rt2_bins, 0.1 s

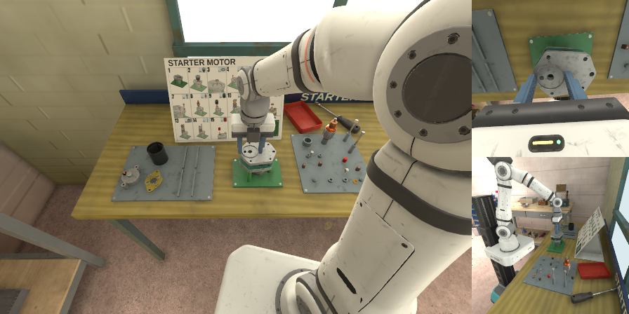R 402 218 124, 0 0 -100, 24 -97 0, 50. Camera -3 167 605, 60 14 -79, 23 -97 0

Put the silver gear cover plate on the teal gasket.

0 128 128 125 128 128 128 163
